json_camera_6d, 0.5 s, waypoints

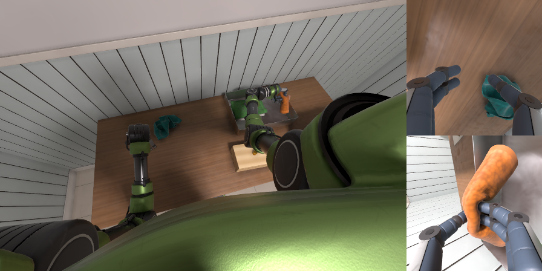R 506 -252 931, 83 6 56, -52 47 72, 9, tips 0 -13 145, 12 13 145, -12 13 146. L -298 38 809, 0 43 90, -61 -72 34, 44, tips 0 31 146, 12 -30 147, -12 -31 147. Base. Camera 875, 0 -43 -90
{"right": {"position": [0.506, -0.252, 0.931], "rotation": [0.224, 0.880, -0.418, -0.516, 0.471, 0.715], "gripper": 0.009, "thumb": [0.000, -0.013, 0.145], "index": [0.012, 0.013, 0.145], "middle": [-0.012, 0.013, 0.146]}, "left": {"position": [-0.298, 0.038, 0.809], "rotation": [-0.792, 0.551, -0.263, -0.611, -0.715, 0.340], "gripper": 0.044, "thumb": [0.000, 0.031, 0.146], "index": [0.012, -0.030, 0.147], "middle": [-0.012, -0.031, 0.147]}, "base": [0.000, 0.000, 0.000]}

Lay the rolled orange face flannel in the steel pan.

{"right": {"position": [0.517, -0.233, 0.976], "rotation": [0.224, 0.879, -0.421, -0.610, 0.463, 0.643], "gripper": 0.000, "thumb": [0.000, -0.006, 0.142], "index": [0.012, 0.009, 0.144], "middle": [-0.012, 0.009, 0.145]}, "left": {"position": [-0.298, 0.038, 0.809], "rotation": [-0.792, 0.551, -0.263, -0.611, -0.715, 0.340], "gripper": 0.044, "thumb": [0.000, 0.031, 0.146], "index": [0.012, -0.029, 0.147], "middle": [-0.012, -0.031, 0.147]}, "base": [0.000, 0.000, 0.000]}
